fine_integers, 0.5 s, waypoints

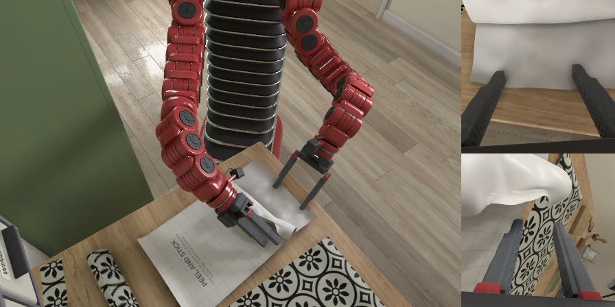R 760 187 858, 29 76 -58, 7 58 81, 36. L 608 230 815, 61 -40 -68, -55 -83 0, 80. Camera 1039 149 1595, -56 -11 -82, -19 98 0
75992,18703,85828,2957,25840,13037,3563,60755,23021,81509,25741,-7757,11176,7997

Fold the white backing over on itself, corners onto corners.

76284,19616,85375,-66,25339,12160,3563,60757,23039,80496,25877,-7866,10893,8000
